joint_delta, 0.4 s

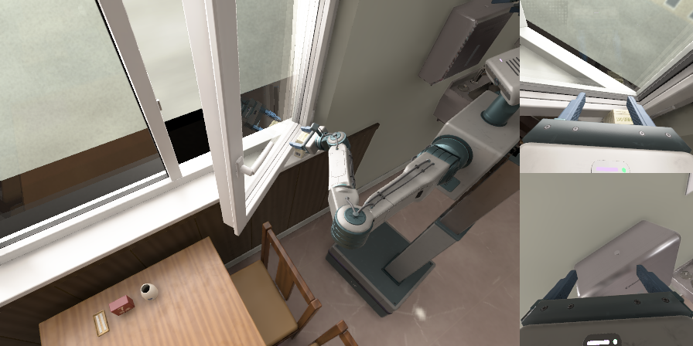R joints 57 125 129 101 -74 -110, 323 -464 1556, 85 -29 -44, -45 -82 -34, 110. L joints -8 94 137 28 -54 -84, 530 415 1193, 87 7 -49, 23 -93 27, 76. Torso joints 823. Camera -18 1076 2074, 46 -38 -80, -63 -78 2

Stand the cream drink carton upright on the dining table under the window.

R498503500501503500500 L611255501546313333500
